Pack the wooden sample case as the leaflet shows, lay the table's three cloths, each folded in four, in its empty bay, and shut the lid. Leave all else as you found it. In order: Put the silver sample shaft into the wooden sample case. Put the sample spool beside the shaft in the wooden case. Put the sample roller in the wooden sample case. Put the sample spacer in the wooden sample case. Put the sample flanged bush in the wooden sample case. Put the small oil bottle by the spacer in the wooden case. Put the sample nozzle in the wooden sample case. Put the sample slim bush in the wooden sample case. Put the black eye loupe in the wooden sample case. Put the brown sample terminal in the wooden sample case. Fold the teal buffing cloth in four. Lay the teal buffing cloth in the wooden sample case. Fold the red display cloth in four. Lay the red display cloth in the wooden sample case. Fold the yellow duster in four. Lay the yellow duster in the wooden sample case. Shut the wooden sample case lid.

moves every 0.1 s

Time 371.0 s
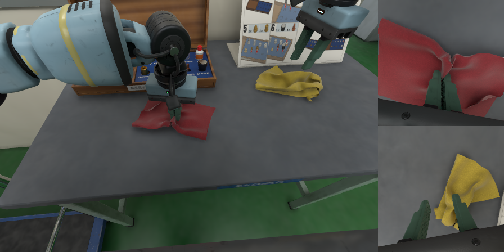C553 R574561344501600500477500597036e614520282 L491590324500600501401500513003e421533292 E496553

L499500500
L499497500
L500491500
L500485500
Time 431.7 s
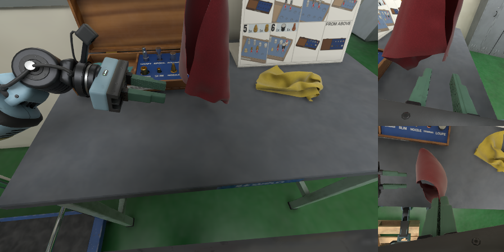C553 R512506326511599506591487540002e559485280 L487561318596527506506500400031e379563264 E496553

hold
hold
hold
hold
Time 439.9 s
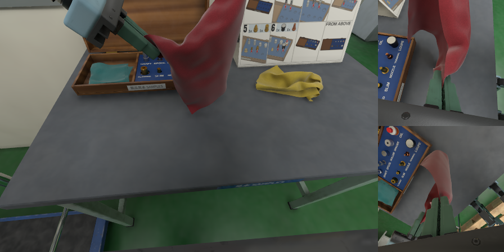C553 R523513331482598503577516438002e583490281 L484542324563576513506512401002e390526277 E496553

R504505503497513507500e515511503 L493490505501499509500
R504505503497513507500e515511503 L493490505502498509500
R505505503498513507500e516512504 L494490505502498509500
R505506503498514507500e517512502 L494490505501499509500
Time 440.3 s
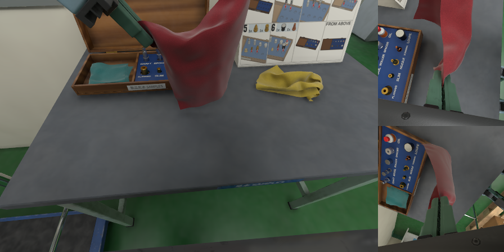C553 R525515332473596504561520424002e590495283 L482537326553583516507515401002e394519277 E496553

R504505503497514507500e515512502 L494490505501499508500
R504505503497513507500e514513503 L494490505501498508500
R504505503498513506500e514511501 L494490505501498509500
R505505503498513506500 L494490505501499509500
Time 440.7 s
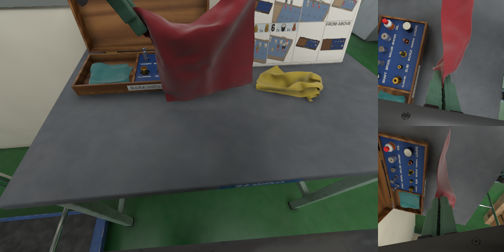C553 R526517333465594506545522413002e596500283 L479534328543589518507516402002e398513278 E496553

R505505503497513507500e515511499 L494490505502499509500
R504506503497513507500e515514500 L494490505502499509500
R504505503498513507500e514512499 L494490505501499509500
R504505503498513506500 L494491504501498508500
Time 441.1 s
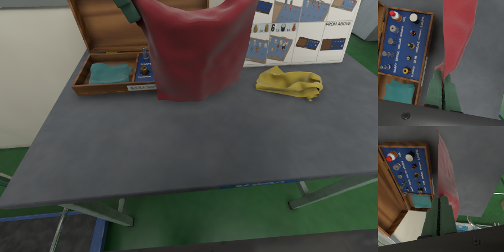C553 R528520335457590511522522405002e603505283 L476529331529594520506519402002e403507278 E496553

R504504502498511505500 L495492503501499507500
R503503501498508504500 L496493503501499506500
R502502502499506503500 L497495503501499504500
R501502501499504502500 L498497502501499503500
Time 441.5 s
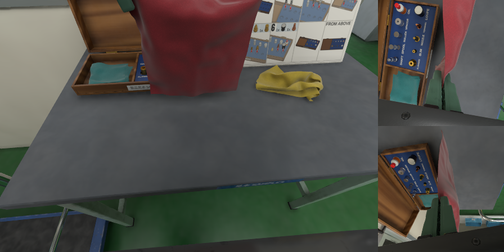C553 R530521335453587515508521403002e606507281 L475525332521595522506521402002e407504278 E496553

R501501500500502501500
R500500500500501501500
hold
hold
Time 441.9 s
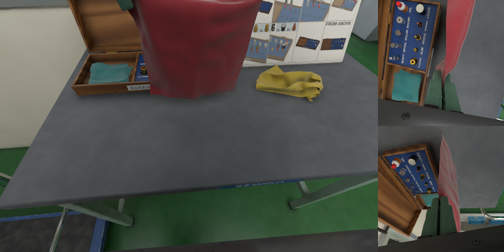C553 R530521335452586515506521402002e607507281 L474525332519596522506522403002e407503278 E496553

hold
hold
hold
hold
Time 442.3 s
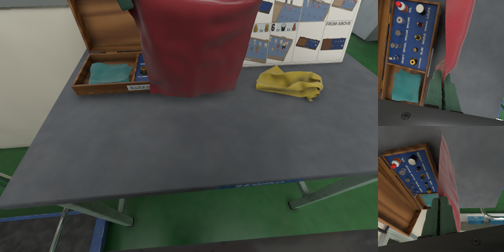C553 R530521335452586515506521402002e607507281 L474525332519596522506522403002e407503278 E496553

hold
hold
hold
hold
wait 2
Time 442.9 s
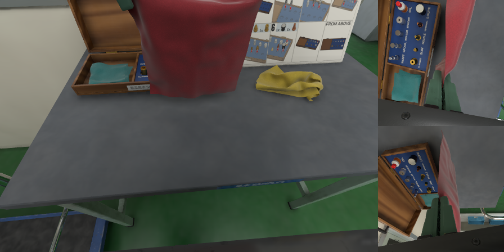C553 R530521335452586515506521402002e607507281 L474525332519596522506522403002e407503278 E496553

hold
hold
hold
R500502502 L500501502
R500503504501500500500 L499502503
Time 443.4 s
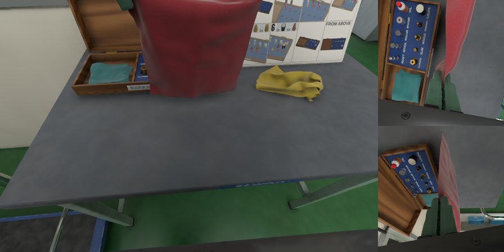C553 R530521336452586515506521402002e607507281 L474525333519596522506522403002e407503278 E496553

R500505506 L499505506501501500500
R500507507502501500500 L498507507
R500510508502501500500 L498509508502500500500
R501512507502501500500 L498511507502500500500
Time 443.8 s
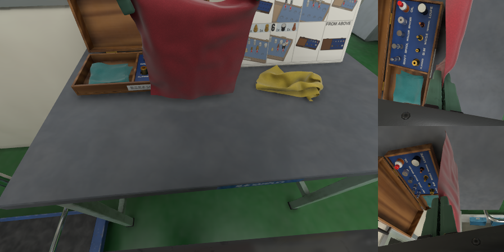C553 R530524338452586518506523403002e607509282 L474528335519595524506523403002e407505279 E496553

R501515503 L499514503
R500516499501500500500 L500516498
R500515495 L500516494
R501514491 L500514491e491503497
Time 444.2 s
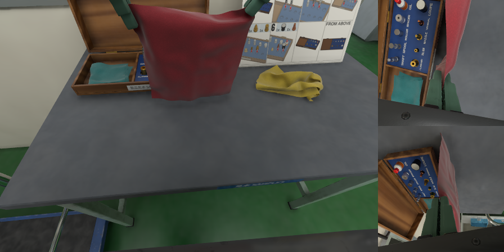C553 R530531338452586519505524403002e610512281 L473535335519595525505524403002e404508279 E496553

R501512488499500500500 L501513488499500500500
R501511486 L501511486
R501510485499500500500 L501510485
R501510485499500500500 L501510485499500500500
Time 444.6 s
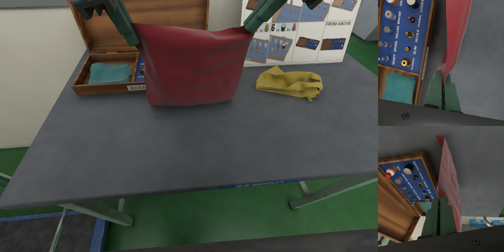C553 R530536333452586518505524403002e614514279 L474540329519595524506523403002e400510278 E496553

R501511485 L501511485
R501512486499500500500 L501512486499501500500
R501512486498500500500 L501511486499501499500
R501512486 L501511486498500499500
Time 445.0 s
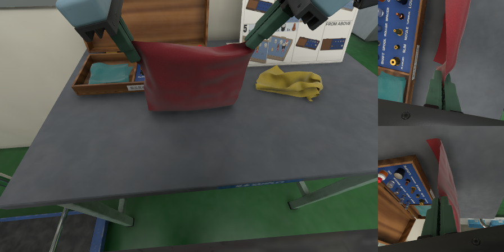C553 R530541327452586517505522403002e618516277 L474545323520595522505522403002e397512277 E496553

R501512487 L500512486
R501512487499500500500 L500513487
R501512487 L501513487499500500500
R501512487499500500500 L501512486
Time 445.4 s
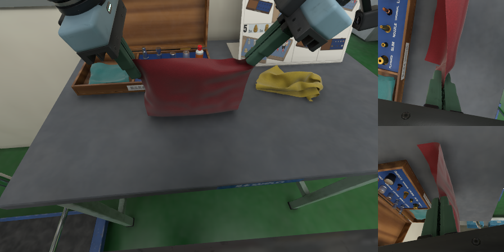C553 R531546321452586516505521402002e621519275 L475550317520596521505520402002e395514276 E496553

R501512487498500500500 L501512486499500500500
R501512486 L501512487499500500500e496500497
R501513486e506502494 L501513487498500500500
R501513487499500500500e506501494 L501512486
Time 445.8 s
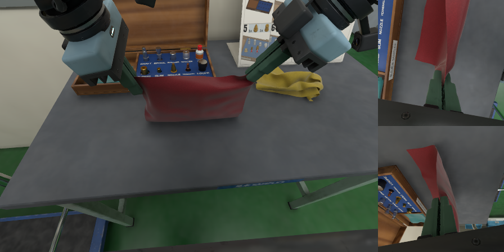C553 R531551316452587514505519402002e624520273 L475555312520596519506519402002e393515275 E496553

R501512487 L500512486499500500500
R501512486499500499500 L500512487499500500500
R501512486498500499500 L501513487
R501513487 L501513486499500500500
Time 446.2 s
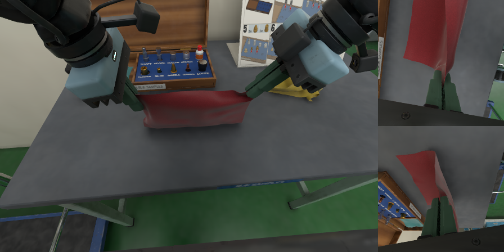C553 R531557309453587513506517402002e626522271 L475561306520596518506517402002e391517275 E496553

R501513488 L501513487
R501513487499500500500 L501512487499500500500
R501513487 L501512487498500500500
R501513488498500500500 L500513488
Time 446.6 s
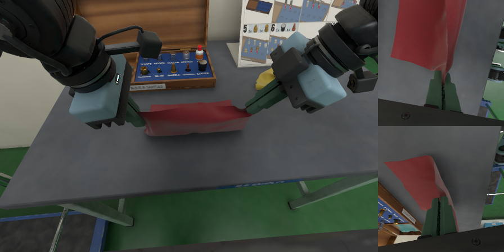C553 R532563304453588511506516401002e628524269 L476566300520597516506515401002e390519275 E496553

R501513489 L500514488498501500500
R501514488498500500500 L501514488
R501515488498500500500 L501514488498500500500
R501515489498500500500 L501514489
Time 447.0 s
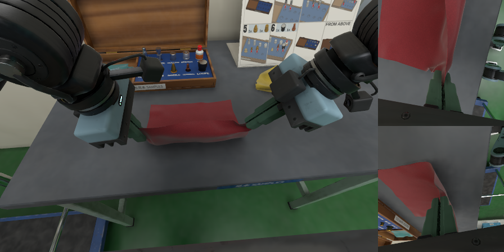C553 R532569298453588509506513401002e630527268 L476572295520597513505513401002e389522275 E496553

R501514489 L501515489498500500500
R501514489498500500500 L501515489
R501515489 L500515490499500500500
R500515490e502502497 L500515490499500499500e499505500
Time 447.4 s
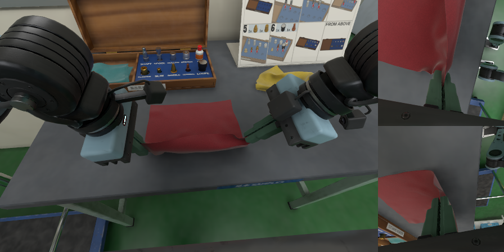C553 R532574294453588507506511401002e631530267 L476578291520597512505511401002e389525275 E496553

R500516491499500500500 L501515491499500499500e499504500
R501515493 L500514492499500500500
R501513494499500500500 L500513494
R501510495 L501510495499500500500
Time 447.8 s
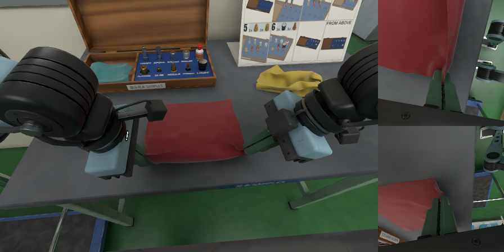C553 R533580291453588506506510401002e632531265 L476584287521597510506509401002e388526276 E496553

R500508496 L500508496
R500505498499501500500 L500505498
R500503499 L500503499
R500501500
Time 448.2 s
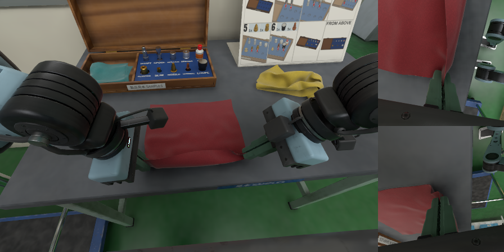C553 R533583289453588505505509401002e632532265 L476587286521597510506509401002e389528276 E496553

hold
hold
hold
R500500500500500500528 L500500500500500500528
hold
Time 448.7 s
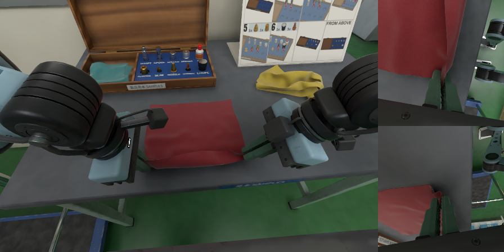C553 R533583289453588505505509401005e632532265 L476587286521597510506509401004e389528276 E496553

hold
hold
hold
hold
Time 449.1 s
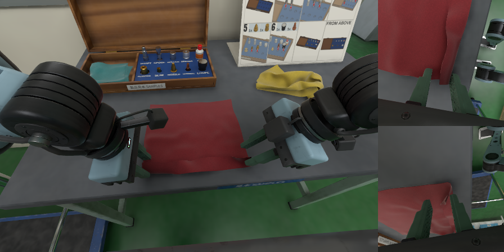C553 R533583289453588505505509401030e632532265 L476587286521597510506509401030e389528276 E496553

hold
R502496500499498499500 L500499500
R505491500498496498504 L500498500
R509484499496494498500 L499496500
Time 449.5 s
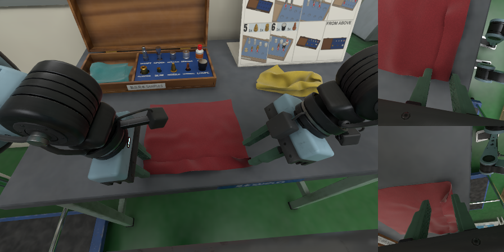C553 R534580289454589502509507401034e632532265 L476586286521597509506509401030e389527276 E496553

R511481499495491497500 L499495500
R511480500497488496500 L498494499
R509483501499486496504e496489503 L498494500500500500503
R506490502501484496500 L498493500
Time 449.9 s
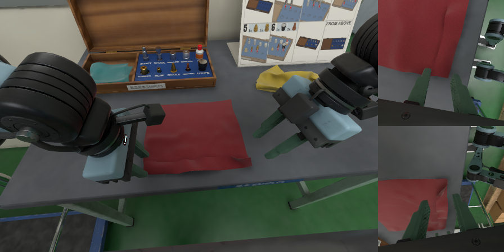C553 R539573289459591491528503404038e632529265 L476584286521597510505509401033e388527275 E496553

R503496504503483496500 L498492499
R501499505504483496500 L498493499
R501499506505483496500 L498493499
R501499506505483496500 L499492499
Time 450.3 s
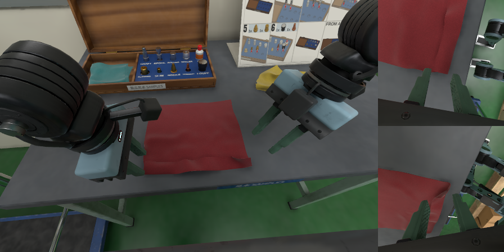C553 R539572292468594487552506415038e628527270 L475581285521597509506508401033e387525274 E496553

R501499505505483496504 L499492500
R501499505505483496500 L498493501
R502499506505483496505 L498493501500500500503
R502498506505483496500 L498493501
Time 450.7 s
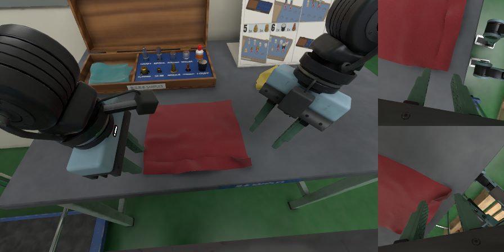C553 R540572294477596487572508431043e625526274 L474578285521597510505509401036e386524273 E496553

R501498506505483497500 L498494502
R501498506505483497500e492494506 L498494502
R501499506505483496503 L498494503499500500500
R501498506505483496500 L498495503499500501500
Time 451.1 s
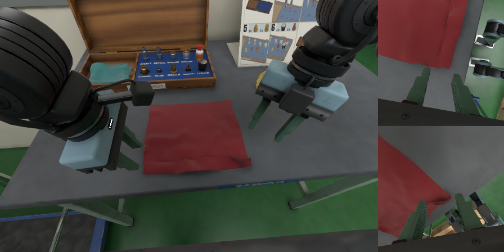C553 R540571296485598489588508453046e621524277 L473575287521597509506508400036e386523272 E496553

R501498506504483496500 L498495503499500501504
R502499506505483496500 L498495504498500501500
R501499506505483496500 L498496505498500501500
R501498506505483496500 L498496505499500502500
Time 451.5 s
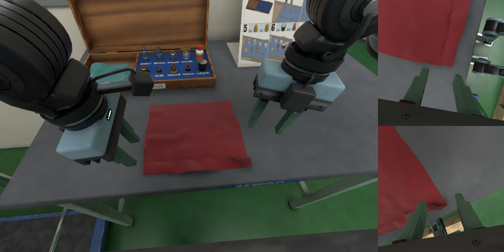C553 R541570299493600493597505477046e618523279 L472573288519598506505505400040e386522273 E496553

R501498507505483496504 L498496505499500502504
R501498507505483496500 L498496506498500501500
R501499507504483497500 L498497506498500501500
R500500505503483498500e496497502 L498498506
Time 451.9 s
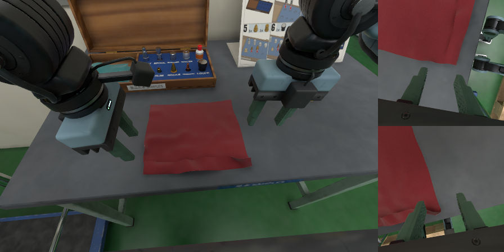C553 R542570302499600499600501503050e615523281 L471572291517598504505503400044e387522273 E496553

R499501504503482499500 L498498506499500501503
R497502503502482499500 L498498506498500501500
R497503502501482500500 L499499506498500501500e503496501
R497504503500482501500 L500499506499500501500
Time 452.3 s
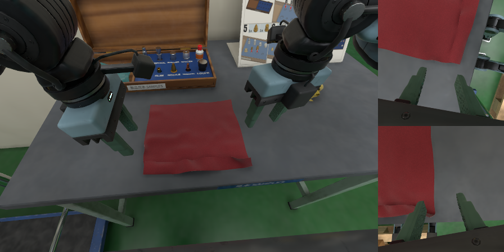C553 R541570303499600501596500530050e614523282 L471571293515599502505501400047e388521273 E496553

R497504502500482501500 L500499506499500502503
R496503502501482500500 L500500506
R496503502501482500500 L501501506499500501500
R496504502500482500500 L501501506499499501500
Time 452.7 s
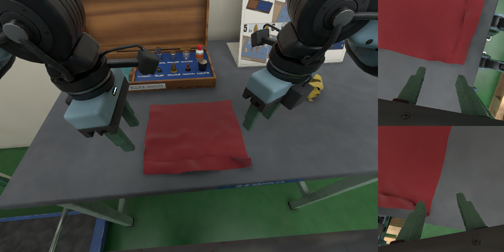C553 R539572304498600501584501554050e613525283 L471571296514599500505500400050e390520275 E496553

R497504502500482501500 L501502505500500502500
R497504502501482501500e499502501 L502503505500500502500
R497504502501482501500e499502501 L502503505
R496504502500482500500e498501502 L502503506500500501500
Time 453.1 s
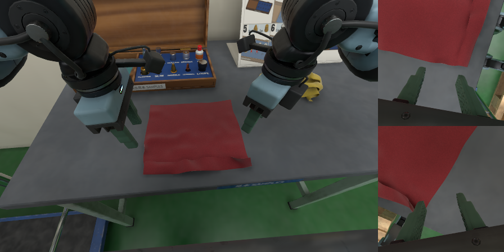C553 R538574305497600502566501575050e613526284 L472572298511599500506500400050e392520276 E496553

R496504502500482500500 L503504506500500501500
R497503502500482500500 L503504505500500502500
R497503502500482501500 L503505504
R497503502501482501500 L504505505500500501500
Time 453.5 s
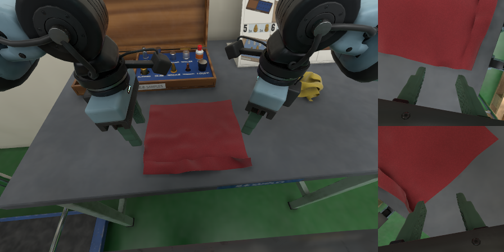C553 R536575306496600501544501590050e612528285 L473574300509600500506499400050e394521278 E496553

R496504502501482501500 L504505505500500501500
R496504502500482500500 L503505505500500502500
R497503502500482500500 L503505505
R497503502501482501500 L503505505500500501500
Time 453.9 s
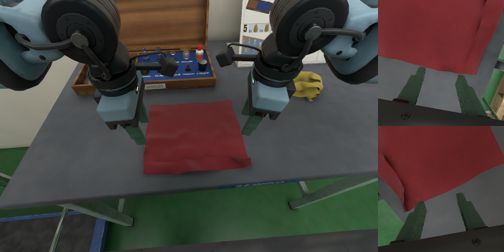C553 R535577307495600500518500598050e611530286 L475576303507600500506499400050e397521280 E496553

R497504502501483501500 L503504504500500501500
R497503502500486500500 L503504503500500501500
R498502501500489500500 L503503503500500501500
R499502501500491500500 L502502503
